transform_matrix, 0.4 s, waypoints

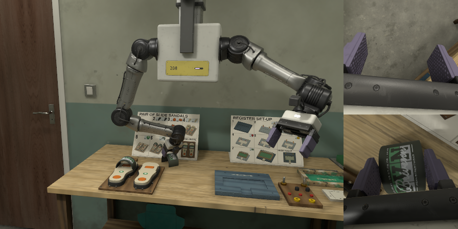R -90 -124 69, -43 -39 -82, -68 74 0, 66. L 565 375 354, 45 -45 -77, -71 -71 0, 94. Base. Camera 1324 206 576, -96 -22 -19, -22 97 1
right matrix: -0.601 -0.676 -0.426 -0.090 -0.551 0.737 -0.393 -0.124 0.579 -0.001 -0.815 0.069; gripper: 0.066
left matrix: 0.545 -0.706 0.452 0.565 -0.544 -0.708 -0.450 0.375 0.638 -0.001 -0.770 0.354; gripper: 0.094
base: 0.000 0.000 0.000

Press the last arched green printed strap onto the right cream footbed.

right matrix: -0.597 -0.682 -0.422 -0.088 -0.556 0.731 -0.395 -0.124 0.578 -0.001 -0.816 0.088; gripper: 0.057
left matrix: 0.535 -0.713 0.453 0.565 -0.556 -0.701 -0.446 0.375 0.635 -0.013 -0.772 0.354
